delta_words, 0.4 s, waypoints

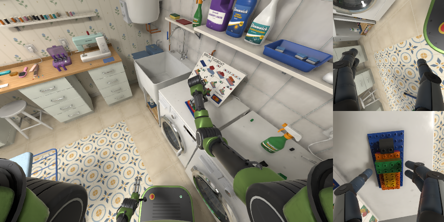R 241 673 598, -2 100 -2, -95 -2 -32, 72, tips 0 -45 145, 12 44 146, -12 44 147. L -220 1083 94, 0 69 72, 0 72 -69, 126, tips 0 75 145, 12 -74 147, -12 -74 147. Base. Head 0 52. Camera 1595, 0 78 62, 100 0 0

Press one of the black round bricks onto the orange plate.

R right 1 up 30 tipaway 0 close 1t500500499m500500500 L right 0 B500500500
